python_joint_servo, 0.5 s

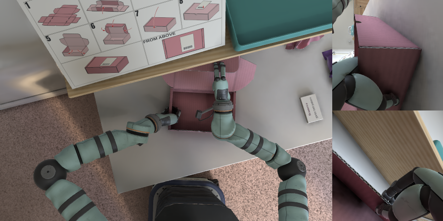R joints 62 28 -46 99 -26 -69 99, 682 -35 179, 92 7 -38, 38 3 93, 0, tips 13 32 104, 17 44 105, 2 44 104. L joints 81 69 -79 116 61 -28 -10, 552 109 23, 59 -5 -81, 1 100 -5, 3, tips 12 -32 104, 18 -46 105, 7 -47 105. Torso joints 130. Base. Camera 438 121 1184, 9 0 -100, 3 -100 0
right.servo_j([1.089, 0.494, -0.806, 1.725, -0.448, -1.207, 1.735])
right.gripper.move(0.000)
right.move_thumb(0.013, 0.032, 0.104)
right.move_index(0.017, 0.044, 0.105)
right.move_middle(0.002, 0.044, 0.104)
left.servo_j([1.409, 1.202, -1.384, 2.025, 1.057, -0.487, -0.171])
left.gripper.move(0.003)
left.move_thumb(0.012, -0.032, 0.104)
left.move_index(0.018, -0.046, 0.105)
left.move_middle(0.007, -0.047, 0.105)
torso.move(0.130)
base.move(0.000, 0.000, 0.000)

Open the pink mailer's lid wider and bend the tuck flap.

right.servo_j([1.096, 0.486, -0.711, 1.919, -0.182, -1.362, 1.525])
right.gripper.move(0.020)
right.move_thumb(0.013, 0.020, 0.104)
right.move_index(0.018, 0.060, 0.105)
right.move_middle(0.002, 0.059, 0.104)
left.servo_j([1.398, 1.192, -1.393, 2.006, 1.047, -0.473, -0.188])
left.gripper.move(0.000)
left.move_thumb(0.018, -0.068, 0.081)
left.move_index(0.016, -0.022, 0.091)
left.move_middle(0.005, -0.036, 0.099)
